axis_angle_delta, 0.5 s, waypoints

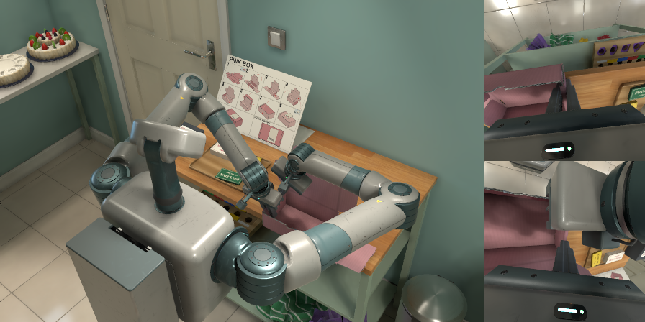R 574 55 86, 12 40 -91, 0 92 40, 0. L 529 61 26, 34 0 -94, 0 100 0, 9. Base. Camera -467 -660 1301, 59 49 -64, 61 -79 -5

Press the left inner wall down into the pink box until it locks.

right position: -0.6 -6.0 2.8; rotation: -0.98 0.15 -0.10 1.6
left position: 0.0 0.0 -0.1; rotation: -0.27 0.81 -0.52 0.2; gripper: 0.0
base: 0.0 0.0 0.0
